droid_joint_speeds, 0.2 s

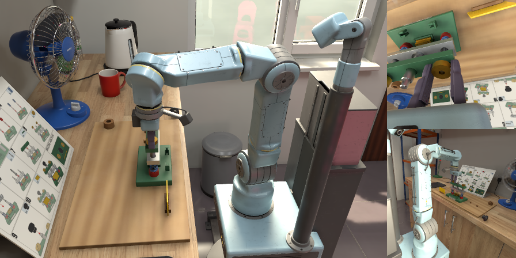R joints 79 -13 90 94 -20 105 -22, 400 160 148, 0 -1 -100, 3 100 -1, 28. Torso joints 325. Base. Camera 358 889 664, -8 -84 -54, -100 8 1

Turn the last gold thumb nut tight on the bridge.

[-0.03, 0.01, -0.01, 0.01, 0.00, 0.00, 0.00, 0.47, 0.000, 0.000, 0.000, 0.00]
